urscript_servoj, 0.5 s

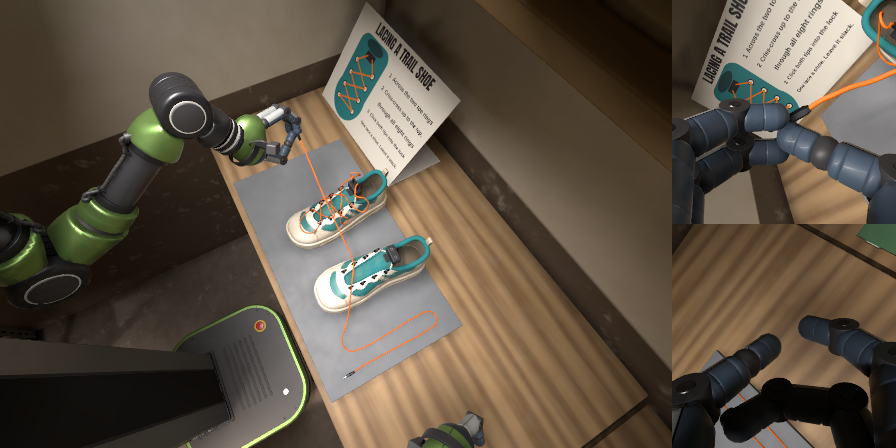R joints 21 -17 128 38 -59 100, 495 -330 243, 55 -29 -78, -69 -69 -23, 0, tips 0 -11 146, 12 18 146, -12 -21 97. L joints 13 -17 137 14 -94 18, 488 289 294, 87 20 -45, -32 -46 -83, 0, tips 0 5 129, 12 -6 132, -12 -3 130. Torso joints 743. Base. Camera 361 -136 800, 19 37 -91, 89 -45 0
servoj([0.3702, -0.2973, 2.2292, 0.6566, -1.0226, 1.7453]) # right
rq_move(255) # right
set_thumb([0.000, -0.011, 0.146]) # right
set_index([0.012, 0.018, 0.146]) # right
set_middle([-0.012, -0.021, 0.097]) # right
servoj([0.2314, -0.2975, 2.3900, 0.2427, -1.6483, 0.3153]) # left
rq_move(255) # left
set_thumb([0.000, 0.005, 0.129]) # left
set_index([0.012, -0.006, 0.132]) # left
set_middle([-0.012, -0.003, 0.130]) # left
set_torso([0.743])
set_base([0.000, 0.000, 0.0000])

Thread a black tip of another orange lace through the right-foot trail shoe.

set_middle([-0.012, -0.022, 0.097]) # right
servoj([0.4884, -0.2122, 2.4316, 0.3846, -1.7835, 0.1004]) # left
rq_move(254) # left
set_thumb([0.000, 0.002, 0.127]) # left
set_index([0.012, -0.002, 0.129]) # left
set_middle([-0.012, -0.001, 0.129]) # left
set_base([0.000, 0.000, -0.0001])
